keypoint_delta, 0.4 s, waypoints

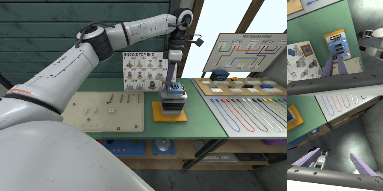R 438 207 25, 0 100 0, 83 0 -56, 128. L 131 285 429, 0 100 0, -17 0 -99, 17. Base. Head 34 42. Camera 506, 0 67 74, 100 0 0

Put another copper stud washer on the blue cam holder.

R500500500 L500502500497500485503500515 B500500500
